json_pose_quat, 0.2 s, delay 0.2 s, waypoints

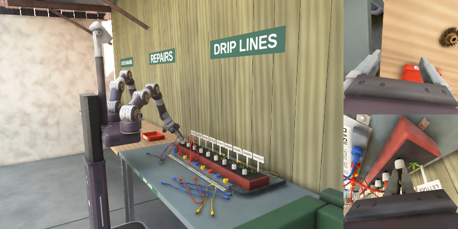R 520 -7 113, 43 -44 -79, 73 68 2, 11. L 322 433 155, 0 0 -100, 0 100 0, 94. Base. Camera -421 -1693 636, 45 88 -17, 89 -46 -4
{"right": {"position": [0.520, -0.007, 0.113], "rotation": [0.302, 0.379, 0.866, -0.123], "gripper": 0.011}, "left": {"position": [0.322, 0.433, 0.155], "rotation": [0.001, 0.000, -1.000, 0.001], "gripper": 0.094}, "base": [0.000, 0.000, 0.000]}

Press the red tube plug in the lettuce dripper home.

{"right": {"position": [0.519, -0.006, 0.111], "rotation": [0.298, 0.377, 0.868, -0.127], "gripper": 0.000}, "left": {"position": [0.322, 0.434, 0.155]}}
